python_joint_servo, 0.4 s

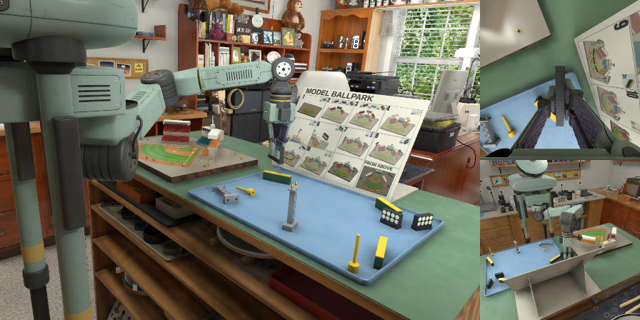R joints -46 106 80 88 74 100 -110, 767 3 79, 0 0 -100, 92 -40 1, 11. Torso joints 608. Base. Camera -66 -699 349, 67 69 -27, 73 -68 5
arm.servo_j([-0.809, 1.851, 1.398, 1.530, 1.295, 1.742, -1.927])
arm.gripper.move(0.011)
torso.move(0.608)
base.move(0.000, 0.000, 0.000)

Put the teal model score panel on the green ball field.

arm.servo_j([-1.001, 1.826, 1.364, 1.507, 1.326, 1.788, -1.686])
arm.gripper.move(0.002)
